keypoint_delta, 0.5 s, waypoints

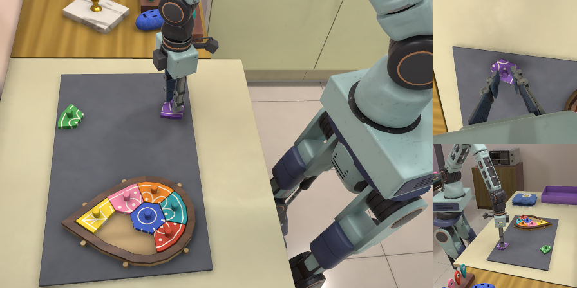R -11 782 713, 0 100 0, 50 0 -87, 29. Base. Camera 827, 10 80 60, 99 -12 0

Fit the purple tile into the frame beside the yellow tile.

R501500501513501473484501524 B500500500
